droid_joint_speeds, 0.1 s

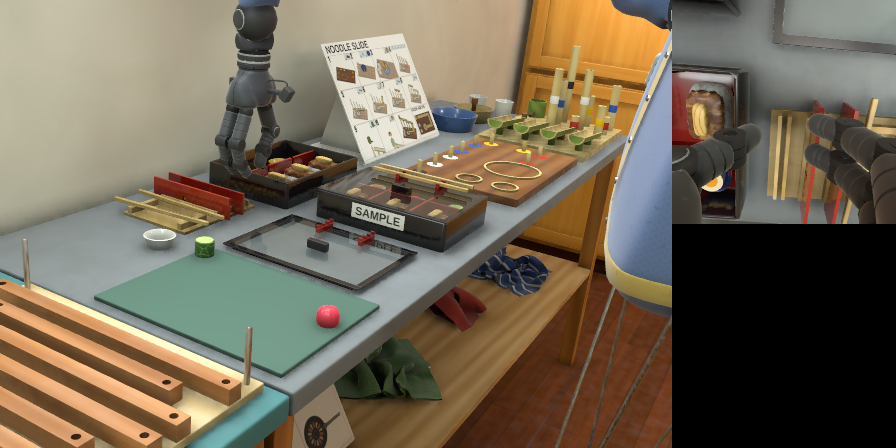R joints 107 33 -118 95 -71 12 71, 823 -216 97, 0 -1 -100, 19 98 -1, 41, tips 0 -32 177, 15 31 178, -15 31 178. Torso joints 658. Camera 196 1080 520, 30 -89 -35, -93 -35 8

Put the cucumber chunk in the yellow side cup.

[-0.07, -0.34, 0.16, 0.07, -0.03, -0.03, 0.42, 0.73, 0.000, 0.000, 0.000, 0.000, 0.000, 0.000, 0.000, 0.000, 0.000, -0.003]
